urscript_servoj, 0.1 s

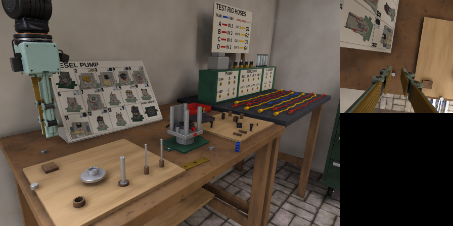R joints -20 44 88 -1 50 109, 834 287 70, -2 -2 -100, -100 -3 2, 29. Torso joints 50. Camera 141 435 283, 71 -65 -26, -68 -74 1
servoj([-0.3475, 0.7621, 1.5369, -0.0169, 0.8688, 1.9017])
rq_move(214)
set_torso([0.050])

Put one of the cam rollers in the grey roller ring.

servoj([-0.3480, 0.7790, 1.5498, 0.0033, 0.8122, 1.8879])
